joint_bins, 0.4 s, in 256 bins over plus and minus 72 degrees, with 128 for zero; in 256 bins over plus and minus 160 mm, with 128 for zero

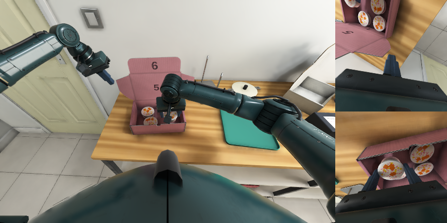R joints 65 15 -78 91 53 -91 67, 489 -12 80, 25 0 -97, -8 100 -2, 66. L joints 80 46 -73 75 93 -80 33, 584 252 196, 17 -33 -93, -7 94 -35, 0. Torso joints 449. Base. Head 0 49. Camera 108 0 535, 66 0 -75, 0 -100 0

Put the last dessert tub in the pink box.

123 127 122 122 123 137 129 181 128 128 128 128 128 128 128 0 128 128 128 128 128 128
